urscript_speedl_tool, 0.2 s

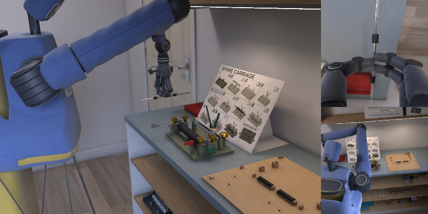R -2 503 1775, 0 100 0, -40 0 91, 0, tips 0 -12 158, 15 9 160, -15 9 160. Base. Camera 597, -1 30 95, 100 5 0

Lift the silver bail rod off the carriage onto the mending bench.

speedl(in_tool([-0.022, 0.077, 0.143, -0.02, -0.01, 0.22]), a=5)
rq_move(255)
set_thumb([0.000, 0.000, 0.000])
set_index([0.000, 0.000, 0.000])
set_middle([0.000, 0.000, 0.000])
set_base([0.000, 0.000, 0.00])
